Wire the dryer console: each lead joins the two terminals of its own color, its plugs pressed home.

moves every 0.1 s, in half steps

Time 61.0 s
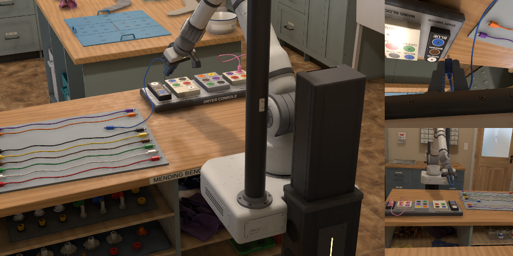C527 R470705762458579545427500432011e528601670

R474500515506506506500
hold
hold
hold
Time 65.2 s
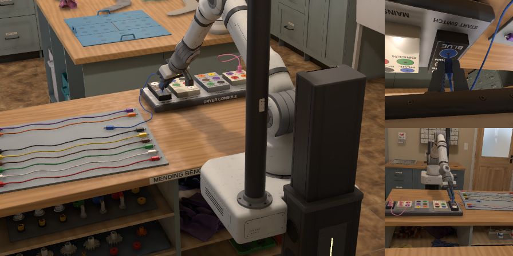C527 R465724777457576548425500433011e521619686

hold
hold
hold
R500504500
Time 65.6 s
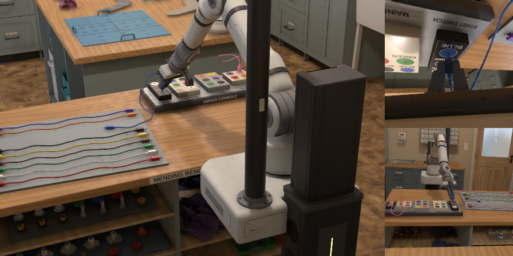C527 R465724777457576548425500433011e521619685

R500508500
R500508500
R499506498
R499508498
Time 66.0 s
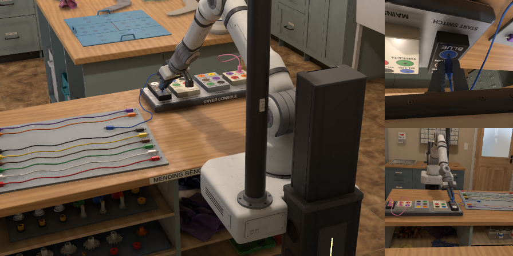C527 R465725777457576549425501434011e521619686

hold
hold
hold
R499510498
R497510499
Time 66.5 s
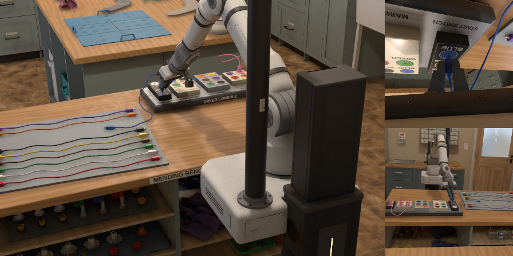C527 R465725777457576549425500434011e521619686

R498508501
R501508502
hold
R500508500
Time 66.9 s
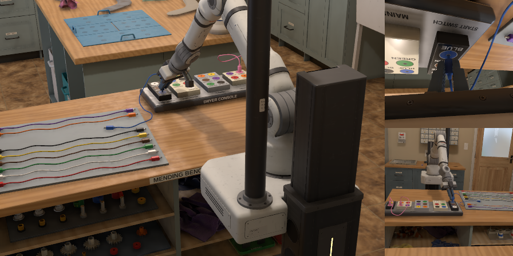C527 R465725777457576549425500433011e521619686

hold
R501508497
hold
R497508499
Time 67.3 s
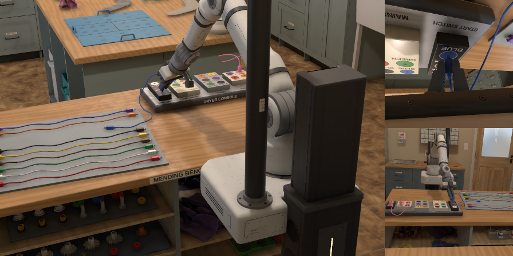C527 R465726777457576549425500434011e521619686

hold
R497508499
R497510499
hold
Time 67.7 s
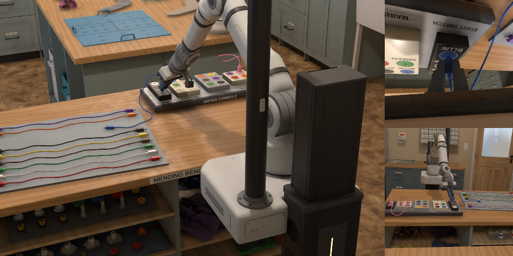C527 R465726777457576549425501434011e521619686

R500508500
R500508500
R498510501
R500510500
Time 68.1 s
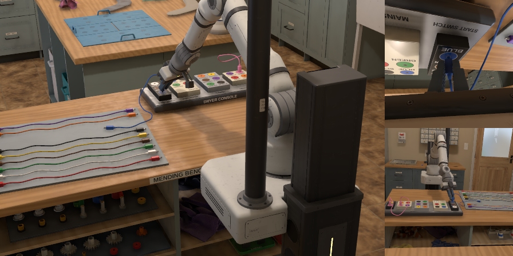C527 R466726777457576549425500434011e521620686

R500512500
R500514500500500500500
R500516500
R500518500
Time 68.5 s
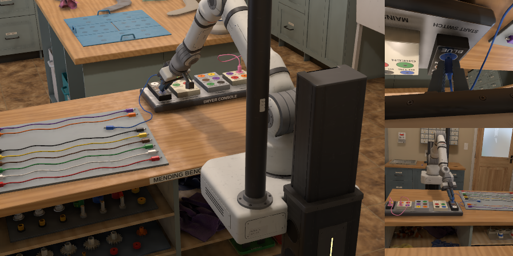C527 R466726777456575549425500434011e521620686

R500520500500500500500
R499522498
R497524499
R497522499500500500500
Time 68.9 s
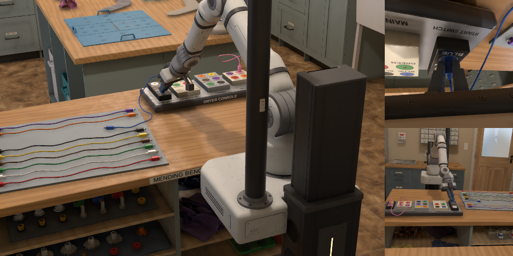C527 R466727777456574550425501434011e521620687

R499522498
R499524498
R499526498
R497528499498500501500
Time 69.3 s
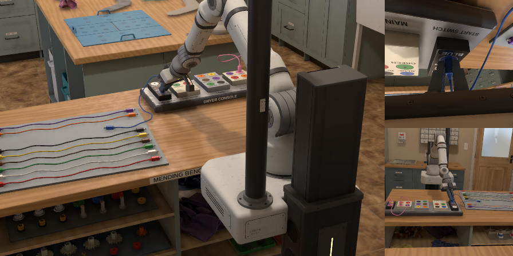C527 R466727777455573551425501434011e521620687

R498530501
R498530501499500498500
R498504504500500500500
hold
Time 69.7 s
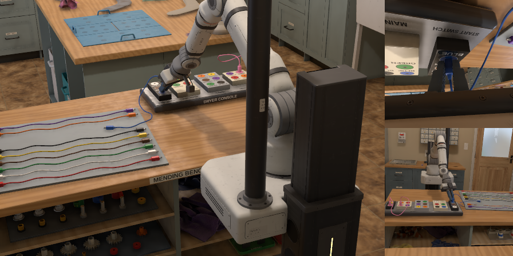C527 R466727777454573552425500434011e521620687

hold
hold
hold
R498500501
hold
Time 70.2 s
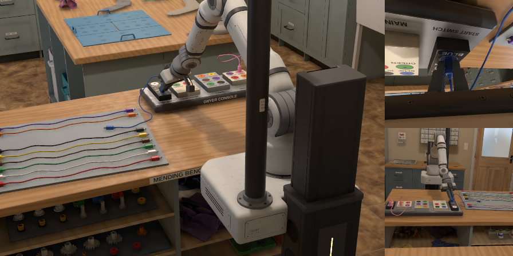C527 R466727777454573552425500434011e521620686

hold
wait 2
R500500500
hold
hold
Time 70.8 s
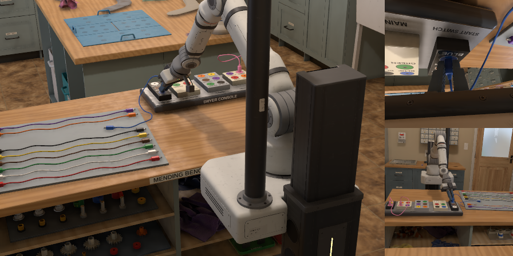C527 R466727777455573552425500434011e521620686

hold
R500500500500500500515
hold
hold
hold
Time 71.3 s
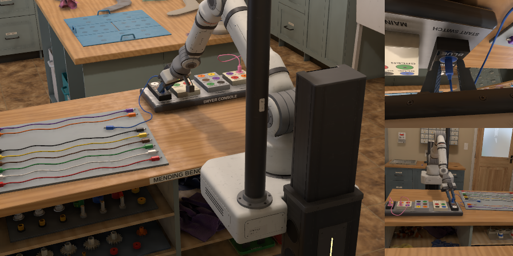C527 R466728777455573552425500434026e521620686

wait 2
R500498500
R502494499
R504484495
R508468486496504498500
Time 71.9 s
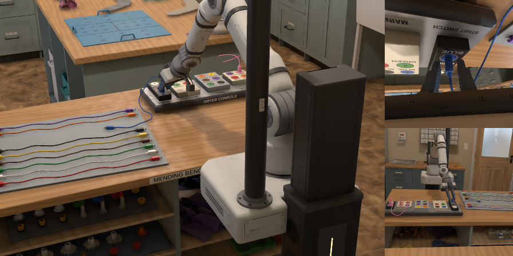C527 R466726776455573552425500434026e522619686

R511458480495506496500
R507460480495508496500
R504472484493510495500
R503476485493510495500
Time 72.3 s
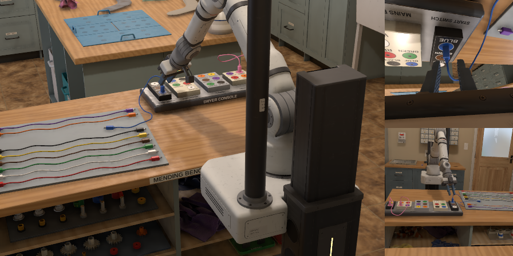C527 R467718772460576551421500438026e523612680

R504474486495510496500
R503472485495510496500
R501474486493510495500
R499476482489516493500
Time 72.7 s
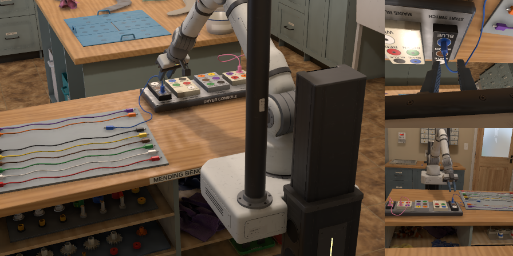C527 R468712769466579550417500444026e523608676

R497476479486520492500
R494476478486522492500
R494480478486522492500
R489478476484526493500
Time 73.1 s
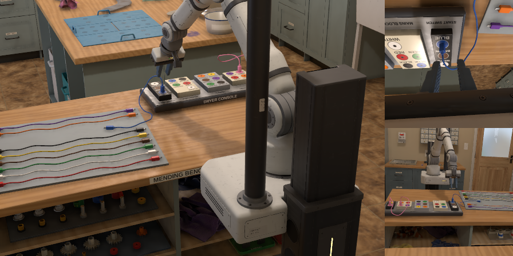C527 R466707764478586546410500457026e520606672

R476482461473540490500
R460486447461554488500
R449494439454562492500
R445500439452564497500
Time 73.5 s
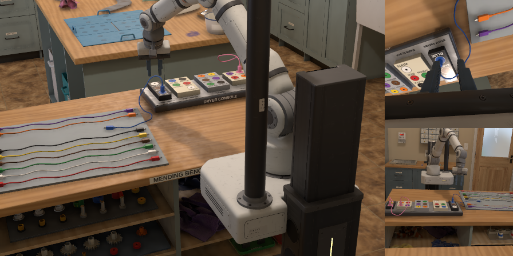C527 R458704754498596526400499493026e512610671

R445502439451564503500
R445502439452562509500
R447504443453562515500
R450508445455564521500
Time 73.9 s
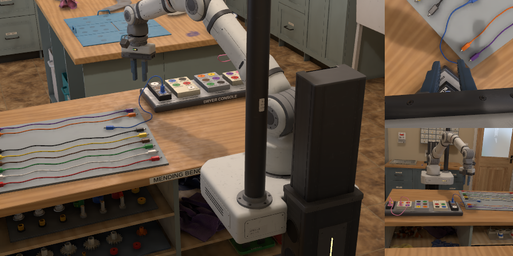C527 R446705741496600492408500540026e505621677

R456520451458564526500
R463534459460564532500
R469546465465564536500
R474556471470564540500
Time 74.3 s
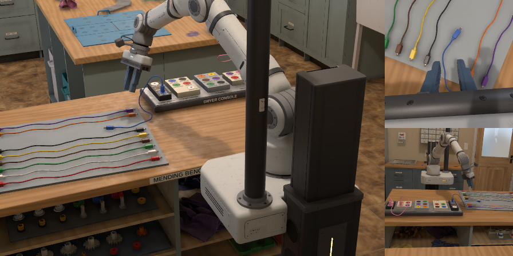C527 R438711732466590472437500578026e508621680

R478560473476564543500
R483560475482564545500
R487556477487558542500
R490552483493550536500
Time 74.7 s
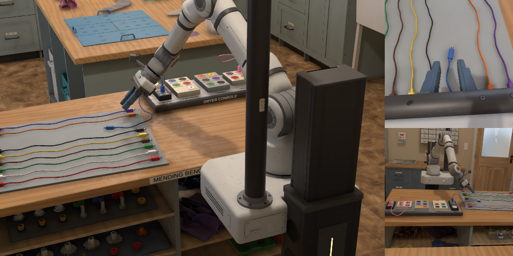C527 R433724726429568483477500597026e512619680

R496540489496538525500
R498524492499526514500
R500510496500512509500
hold
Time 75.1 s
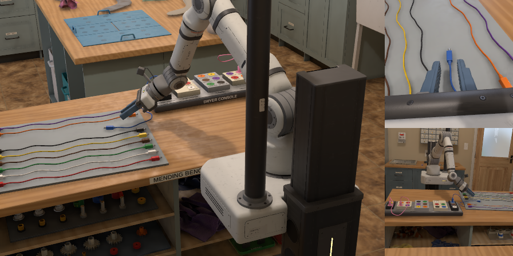C527 R432730724418558498497500600026e511621681

hold
hold
hold
hold
R491508500500502500500
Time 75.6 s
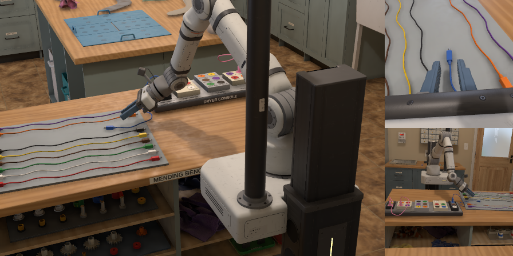C527 R432730724418557498497500600026e511621681

R479516500
R462528498
R453534499499502498500
R461536499
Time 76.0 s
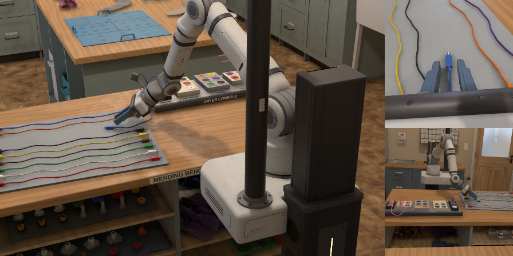C527 R425736724418558498498501600026e505626682

R469530499
R482522501
R490514499
hold
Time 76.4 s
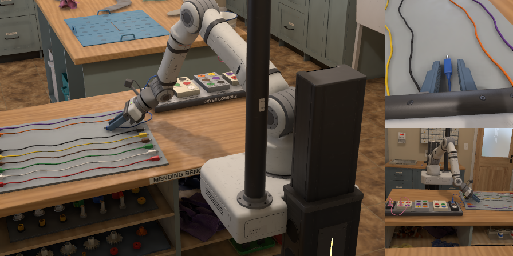C527 R420740724418558499499501600026e502631682

hold
hold
R502504499500500500474
hold
